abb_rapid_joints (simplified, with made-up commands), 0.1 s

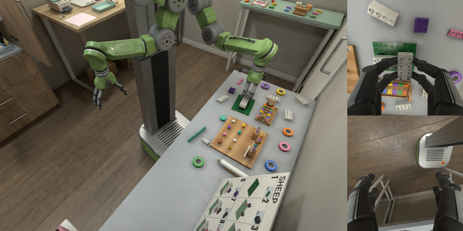R joints 98 -68 76 93 135 127 -54, 50 -406 102, 0 0 -100, 0 100 0, 126, tips 18 -74 147, 18 74 147, -18 74 147, -18 -74 147. L joints -4 -13 48 71 49 -134 -19, 472 169 68, 0 0 -100, -31 95 0, 25, tips 18 20 145, 18 -20 146, -18 -21 145, -18 20 146. Torso joints 827. Base. Camera 774 -641 786, -48 43 -76, 67 74 0
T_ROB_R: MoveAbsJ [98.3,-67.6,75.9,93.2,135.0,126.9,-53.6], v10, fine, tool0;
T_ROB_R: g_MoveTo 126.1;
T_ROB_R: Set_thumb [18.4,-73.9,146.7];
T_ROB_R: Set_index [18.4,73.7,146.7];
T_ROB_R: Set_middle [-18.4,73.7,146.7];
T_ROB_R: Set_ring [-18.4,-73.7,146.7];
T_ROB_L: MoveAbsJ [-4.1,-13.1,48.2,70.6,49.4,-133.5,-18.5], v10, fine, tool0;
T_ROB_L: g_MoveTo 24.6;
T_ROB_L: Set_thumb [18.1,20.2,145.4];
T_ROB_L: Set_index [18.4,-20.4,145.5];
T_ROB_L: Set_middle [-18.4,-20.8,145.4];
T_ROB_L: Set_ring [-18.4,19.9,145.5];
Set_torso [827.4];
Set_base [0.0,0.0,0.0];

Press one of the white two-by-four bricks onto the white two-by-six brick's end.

T_ROB_L: MoveAbsJ [-4.0,-13.1,47.9,70.6,49.3,-133.3,-18.8], v20, fine, tool0;
T_ROB_L: g_MoveTo 9.9;
T_ROB_L: Set_thumb [18.2,-11.0,129.1];
T_ROB_L: Set_index [18.4,23.2,118.2];
T_ROB_L: Set_middle [-18.4,23.6,118.1];
T_ROB_L: Set_ring [-18.4,-23.8,118.3];
